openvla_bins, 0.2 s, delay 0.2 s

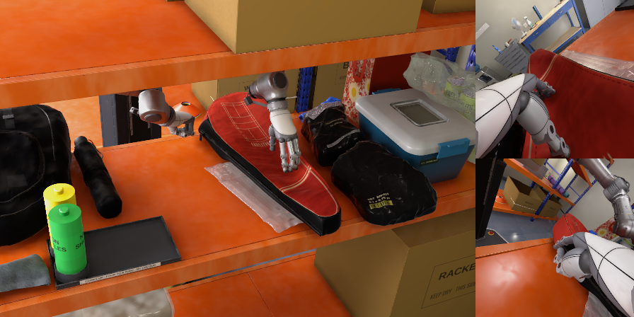R -180 -52 1920, 8 78 61, 57 -54 61, 0, tips 27 85 102, 31 119 131, 6 43 71, -11 40 63. L 129 -2 1865, -4 84 53, -38 -50 77, 104, tips 9 11 132, 25 -113 135, 6 -113 135, -11 -114 131. Base. Camera 1064, 5 -83 -55

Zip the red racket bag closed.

133 130 127 128 129 129 0 128 128 128 128 128 128 128 128 128 128 128 128 128 128 128 128 128 128 228 129 125 129 128 128 128 128 128 128 128 128 128 128 128 128
